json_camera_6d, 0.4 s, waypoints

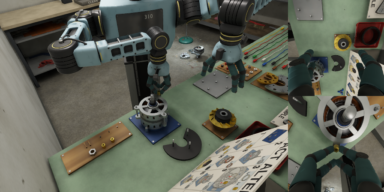R 65 -32 783, 9 75 65, -98 -4 18, 6, tips 19 -10 130, 19 12 130, -19 5 128, -19 -4 128. L 267 -61 639, 9 75 65, 58 49 -65, 108, tips 19 62 132, 19 -62 131, -19 -62 131, -19 63 131. Base. Camera 611, -9 -76 -65
{"right": {"position": [0.065, -0.032, 0.783], "rotation": [-0.163, 0.656, -0.737, -0.983, -0.041, 0.181], "gripper": 0.006, "thumb": [0.019, -0.010, 0.130], "index": [0.019, 0.012, 0.130], "middle": [-0.019, 0.005, 0.128], "ring": [-0.019, -0.004, 0.128]}, "left": {"position": [0.267, -0.061, 0.639], "rotation": [0.807, -0.438, 0.396, 0.584, 0.490, -0.648], "gripper": 0.108, "thumb": [0.019, 0.062, 0.132], "index": [0.019, -0.062, 0.131], "middle": [-0.019, -0.062, 0.131], "ring": [-0.019, 0.063, 0.131]}, "base": [0.000, 0.000, 0.000]}

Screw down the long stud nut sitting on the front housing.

{"right": {"position": [0.079, -0.024, 0.772], "rotation": [-0.962, 0.234, -0.140, -0.258, -0.614, 0.746], "gripper": 0.000, "thumb": [0.019, 0.019, 0.110], "index": [0.019, -0.031, 0.094], "middle": [-0.019, -0.030, 0.096], "ring": [-0.019, 0.031, 0.096]}, "left": {"position": [0.266, -0.061, 0.639], "rotation": [0.811, -0.434, 0.392, 0.577, 0.491, -0.652], "gripper": 0.109, "thumb": [0.019, 0.062, 0.131], "index": [0.019, -0.063, 0.131], "middle": [-0.019, -0.063, 0.132], "ring": [-0.019, 0.063, 0.132]}, "base": [0.000, 0.000, 0.000]}
